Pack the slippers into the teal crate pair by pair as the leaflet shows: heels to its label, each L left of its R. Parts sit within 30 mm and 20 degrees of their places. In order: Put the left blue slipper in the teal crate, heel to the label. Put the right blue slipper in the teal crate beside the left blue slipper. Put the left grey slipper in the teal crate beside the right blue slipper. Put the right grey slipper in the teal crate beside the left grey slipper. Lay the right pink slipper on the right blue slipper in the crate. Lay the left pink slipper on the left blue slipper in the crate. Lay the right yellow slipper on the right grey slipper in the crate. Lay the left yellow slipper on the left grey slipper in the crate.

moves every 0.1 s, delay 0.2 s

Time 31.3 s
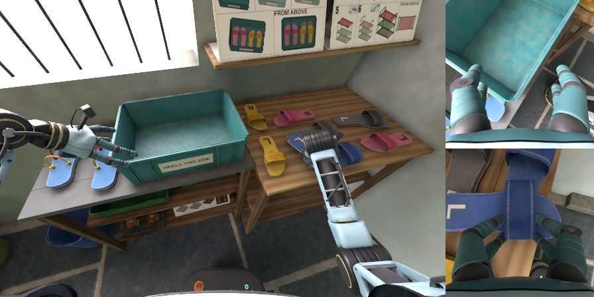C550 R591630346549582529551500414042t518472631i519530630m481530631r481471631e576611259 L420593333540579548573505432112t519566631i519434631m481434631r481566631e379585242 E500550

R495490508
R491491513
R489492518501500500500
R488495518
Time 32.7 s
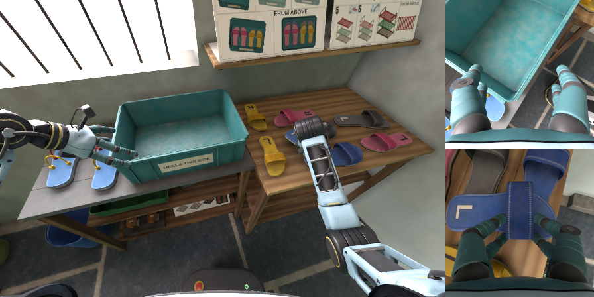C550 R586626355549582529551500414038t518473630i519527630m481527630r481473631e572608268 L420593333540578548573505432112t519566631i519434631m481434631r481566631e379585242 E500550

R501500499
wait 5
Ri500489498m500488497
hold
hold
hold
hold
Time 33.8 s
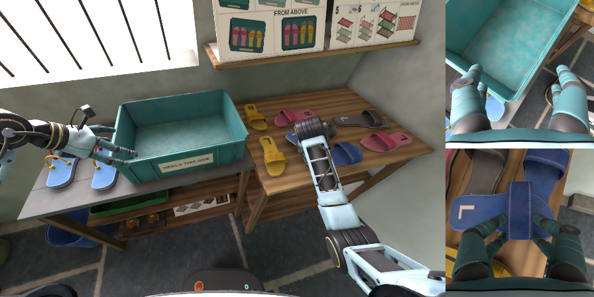C550 R586626355549582529551500414037t518474630i519526630m481526630r481474631e572608268 L420593333540579548573505432112t519566631i519434631m481434631r481566631e379585242 E500550

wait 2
R498489500504492504500
R495478502507483507500
R490466503510473509500e517501487
R486459504511467509500e519499488
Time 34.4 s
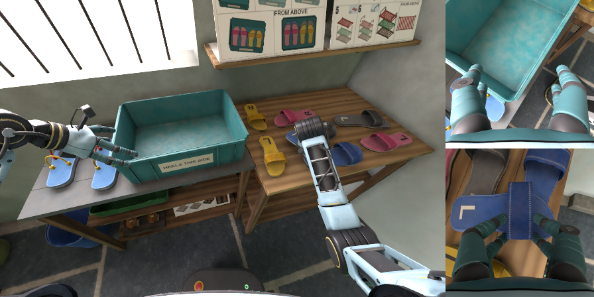C550 R586626355548582531553501415036t518474630i519526630m481526630r481474630e572608267 L420593333540579548573504432112t519566631i519434631m481434631r481566631e379585241 E500550

R480455504510462506500e519497493
R475454505509460503500e517494499
R471454504508460499500e516491505
R468455504507460496500
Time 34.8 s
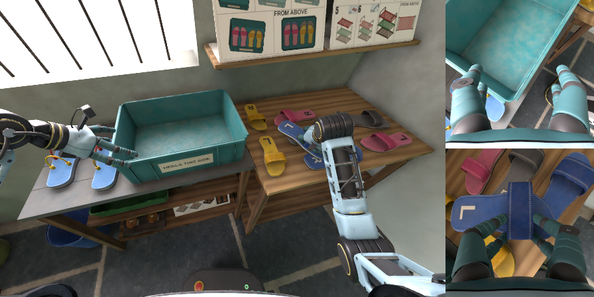C550 R581613357524581553579516440036t518475630i519527630m481526630r481474630e578608263 L420593333540578548573505432112t519566631i519434631m481434631r481566631e379585242 E500550

R465456503506460493500
R464459502506461492500
R467465501505466492500
R473473501504473493500
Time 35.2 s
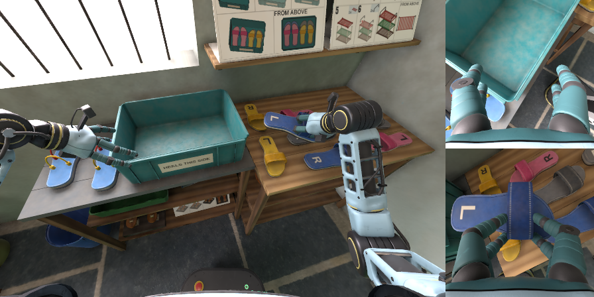C550 R569598359499576565598515485036t518475630i519527630m481526630r481474630e583605266 L420593333540578548573505432112t519566631i519434631m481434631r481566631e379585242 E500550

R483483500502483496500
R492491499
hold
hold
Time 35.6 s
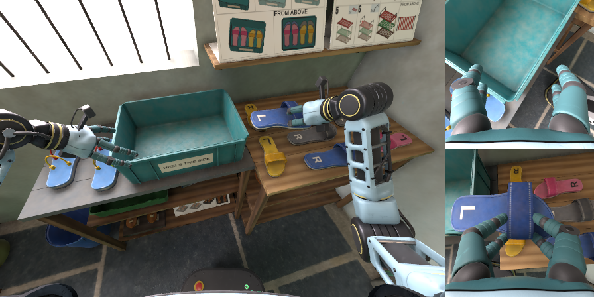C550 R560588360484574565598506517036t518475630i519526630m481526630r481474630e585600272 L420593333540579548573505432112t519566631i519434631m481434631r481566631e379585242 E500550

hold
B500500501
B502502508
B506506521
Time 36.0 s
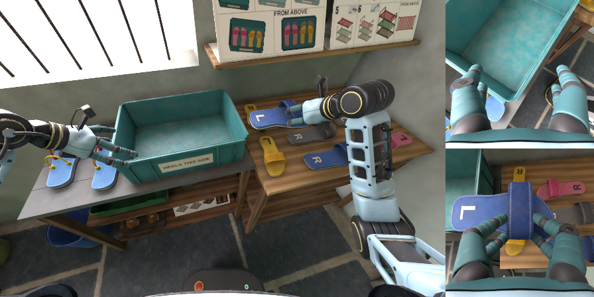C550 R558587360482574565598506521036t518475630i519526630m481526630r481474630e585600272 L420593333540579548573505432112t519566631i519434631m481434631r481566631e379585242 E500550

B511510535
B514514548
B517518559
B519520568
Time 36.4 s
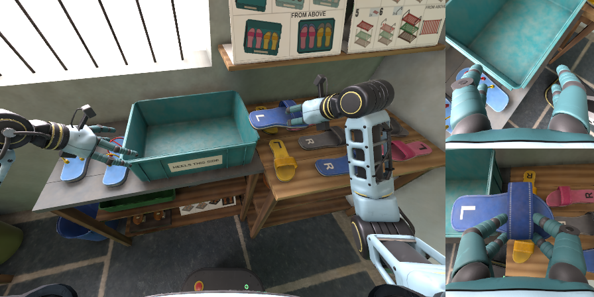C550 R558587360481574565598506521036t518475630i519526630m481526630r481474630e585600270 L419593334539579548573505432112t519566631i519434631m481434631r481566631e380585243 E500550

R499498498 B520522573
B520522574
B520521571
B518520566
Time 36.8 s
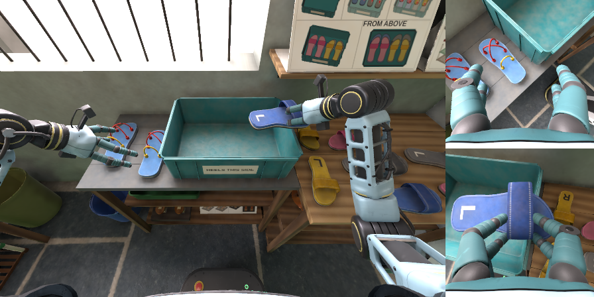C550 R558587360482574565598506521036t518475630i519526630m481526630r481474630e587600268 L420593333540579548573505432112t519566631i519434631m481434631r481566631e381585243 E500550

B516517558
B513514547
R502499498501500501500 B510510534
B506505520
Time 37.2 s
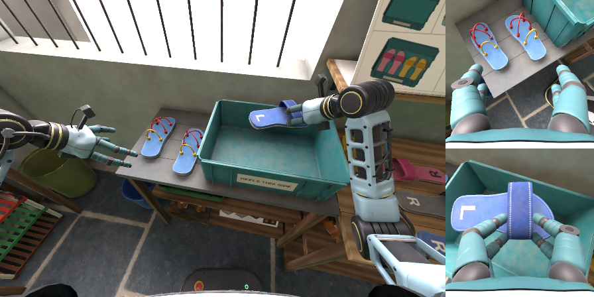C550 R559587360482574565598505521036t518475630i519526630m481526630r481474630e587600269 L420593333540578547573504432112t519566631i519434631m481434631r481566631e381585242 E500550

R502499498
hold
hold
hold
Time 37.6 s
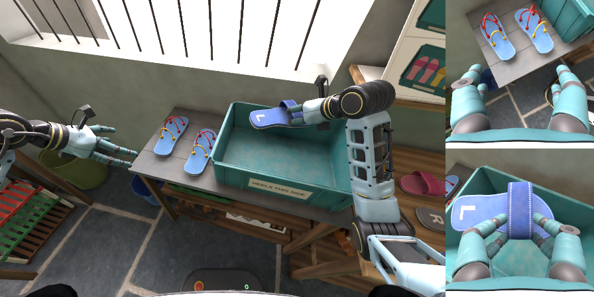C550 R559587360481574565598506521036t518475630i519526630m481526630r481474630e585600272 L420593333540578548573504432112t519566631i519434631m481434631r481566631e380585241 E500550

hold
hold
hold
hold
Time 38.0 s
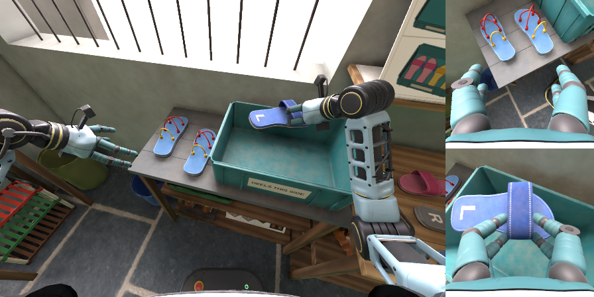C550 R558587360481574565598506521036t518475630i519526630m481526630r481474630e585600272 L420593333540578548573504432112t519566631i519434631m481434631r481566631e380585241 E500550

R495508503499492499500
R488517507499483498500
R481528512498474497500
R477534515499469496500
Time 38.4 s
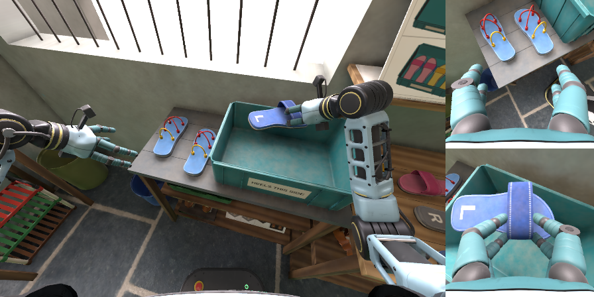C550 R557589361479574563596505526036t518475630i519526630m481526630r481474630e584600272 L420593333540578548573505432112t519566631i519434631m481434631r481566631e379585242 E500550

R473538516500466496500
R470539517501466496500
R468540517501467496500
R466540517501467496500
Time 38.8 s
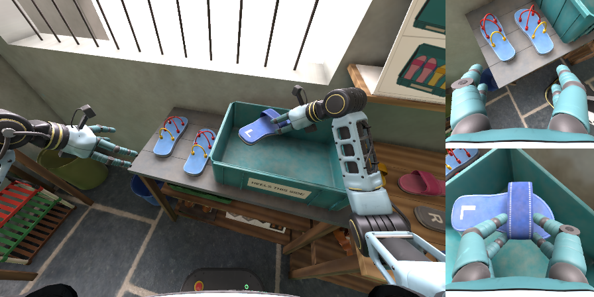C550 R548601366462577551581501559036t518475630i519526630m481526630r481474630e584599274 L420593333540579548573505432112t519566631i519434631m481434631r481566631e379585241 E500550

R464541516501468497500
R464540516500470497500
R466538515500473497500
R471535513499477497500
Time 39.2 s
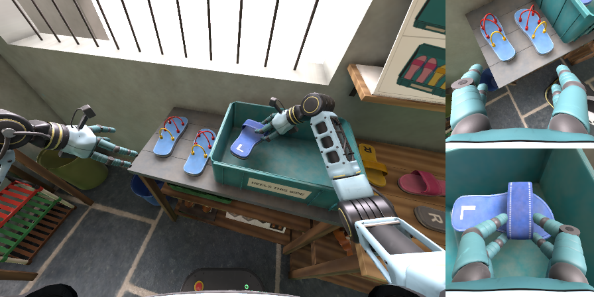C550 R536616372449579533552498585036t518475630i519526630m481526630r481474630e579596281 L420593333540579548573505432112t519566631i519434631m481434631r481566631e379585241 E500550

R479531509498484498500
R487526505498490499500
R494521502
R498517500
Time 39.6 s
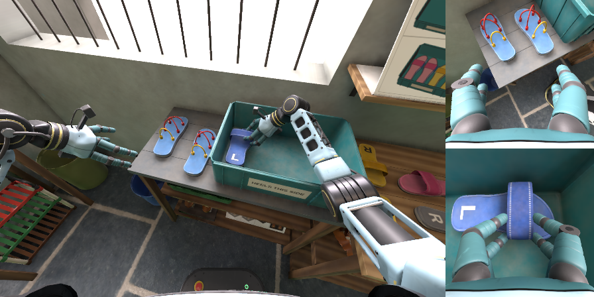C550 R527628376444581517529499596036t518475630i519526630m481526630r481474630e570589290 L420593333540579548573505432112t519566631i519434631m481434631r481566631e380585241 E500550

R500510499
R501504499500500500500
hold
hold
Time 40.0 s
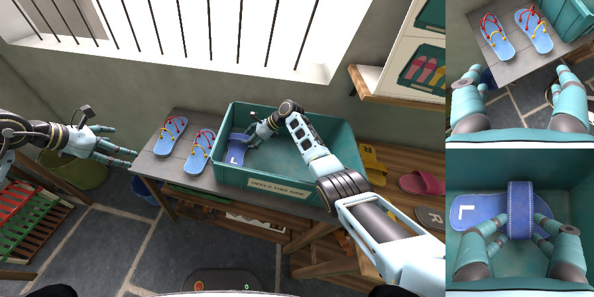C550 R525634377444582515526500597035t518475630i519526630m481526630r481474630e566587292 L420593333540579548573505432112t519566631i519434631m481434631r481566631e380585241 E500550

hold
Rt500505499i500491498m500491499r500508498
Rt500502499i500497499m500497499r500503499
R500498499t500499500i500501500m500501500r500499500
R500497499t500497500i500503500m500503500r500497500
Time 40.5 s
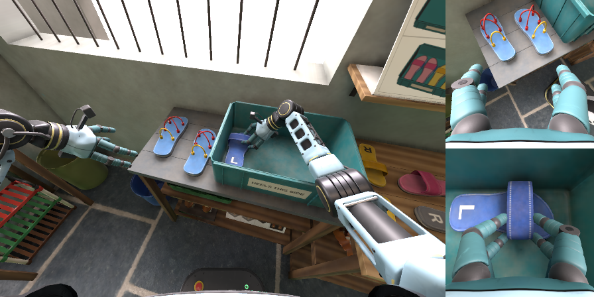C550 R526634377444582515526500597036t518475630i519526630m481526630r481474630e566587292 L420593333540578548573504432112t519566631i519434631m481434631r481566631e380585241 E500550

Rt500495500i500505500m500505500r500495500
R502496498t500482500i500518500m500518500r500482500
R505491497t500471501i500530500m500530500r500472501
R509484495500501500500t500476500i500524500m500524500
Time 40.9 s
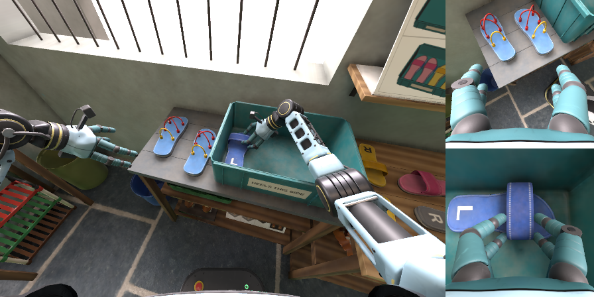C550 R525633377444582515526500597044t518471630i519530631m481530630r481471630e566587292 L420593333540578548573505432112t519566631i519434631m481434631r481566631e380585241 E500550

R517475491501503500500t500486500m500515500
R525468486502506500500m500505500
R535464479502509501500
R543464473502512502500
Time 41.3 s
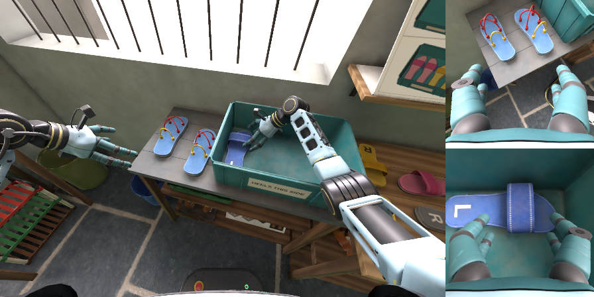C550 R529627375445582517528499596095t518444631i519555631m481555631r481445632e569588291 L420593333540578547573504432112t519566631i519434631m481434631r481566631e380585241 E500550

R549465469502515502500
R552466466502517503500
R554467464501518503500
R555469463501519503500
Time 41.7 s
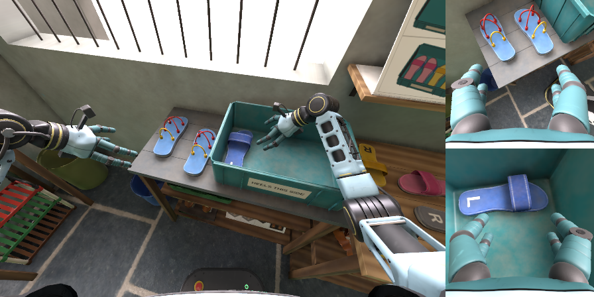C550 R544615367447580528543496590097t518444631i519556631m481556631r481444631e581595281 L420593333540578547573504432112t519566631i519434631m481434631r481566631e380585241 E500550

R556471462501519503500
R557473461501519503500
R558475460500519503500
R558477460500519503500
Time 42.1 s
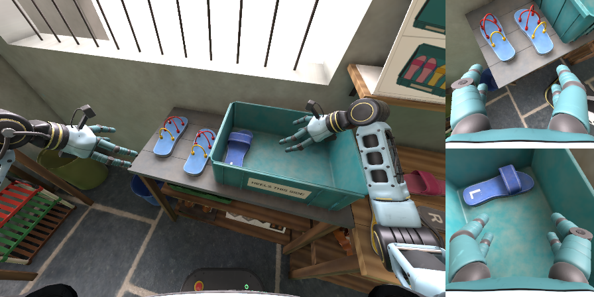C550 R563604355453577542563496578097t518444631i519556631m481556631r481444631e593598266 L420593333540578548573504432112t519566631i519434631m481434631r481566631e379585242 E500550

R557480460500519502500
R557483459500519501500
R558486458500519500500
R558489457500519499500
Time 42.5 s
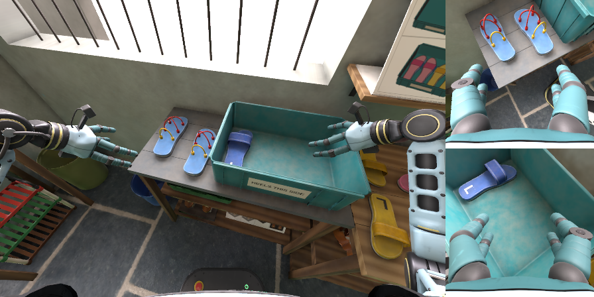C550 R582596341461575553579498561097t518444631i519556631m481556631r481444631e600599252 L420593333540578548573504432112t519566631i519434631m481434631r481566631e379585242 E500550

R558493456500519499500
R558497455500518498500
R558500454500518497500
R558503453500518496500e495501463
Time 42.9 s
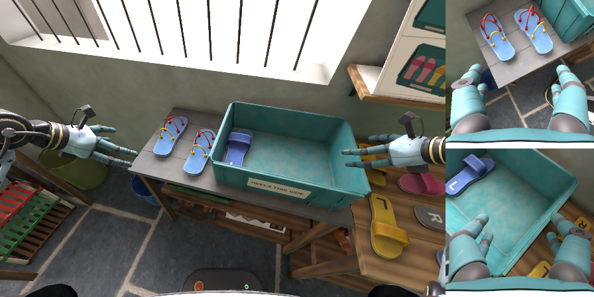C550 R603593327474575561591497542097t518444631i519556631m481556631r481444631e601601239 L420593334540578548573504432112t519566631i519434631m481434631r481566631e379585242 E500550

R558505452500518496500e494500464
R557507452500518496500e492501468
R556510451500517496500
R555512450500516496500
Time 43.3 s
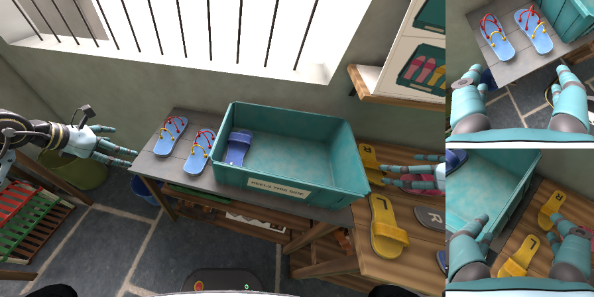C550 R623594311490575566597493522097t518444631i519556631m481556631r481444631e598603227 L420593334540578548573505432112t519566631i519434631m481434631r481566631e379585242 E500550

R555514449499515497500
R555515448499515498500
R554517447499514499500
R552518447499513500500
